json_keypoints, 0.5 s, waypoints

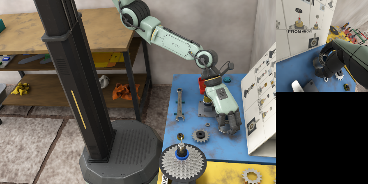R 607 -370 852, 0 -1 -100, 43 -90 1, 66, tips 19 14 148, 31 98 150, 8 98 150, -14 48 80. Base. Camera 491 -1179 1679, -20 76 -62, 98 14 -14
{"arm": {"points": [606.3, -369.2, 972.3, 588.3, -331.6, 851.9, 625.0, -409.0, 852.7], "thumb": [19.3, 13.7, 148.4], "index": [30.8, 98.5, 149.7], "middle": [8.5, 98.4, 149.7], "ring": [-13.5, 48.3, 79.5]}, "base": [0.0, 0.0, 0.000]}

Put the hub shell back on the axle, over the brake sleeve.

{"arm": {"points": [606.6, -369.3, 972.5, 591.4, -337.6, 852.1, 622.7, -403.5, 852.9], "thumb": [19.3, 20.7, 148.4], "index": [30.8, 91.7, 149.7], "middle": [8.5, 92.2, 149.7], "ring": [-13.6, 49.0, 78.8]}, "base": [-0.1, 0.0, 0.000]}
